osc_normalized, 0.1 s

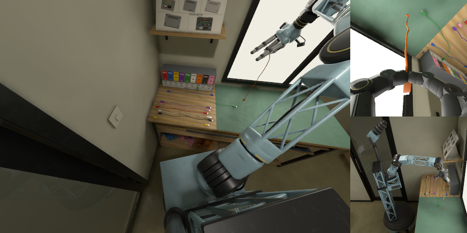R 652 -578 1235, 30 6 -95, -19 98 0, 0, tips 0 -12 158, 30 126 155, 0 7 160, -30 122 159. Base. Camera 11 187 1625, 56 -12 -82, -21 -98 0

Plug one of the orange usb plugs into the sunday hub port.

[0.024, -0.073, -0.027, -0.001, 0.003, -0.010, 1.00, 0.000, 0.000, 0.000, 0.000, 0.000, 0.000, 0.000, 0.000, 0.000, 0.000, 0.000, 0.000, 0.000, 0.000, 0.000]
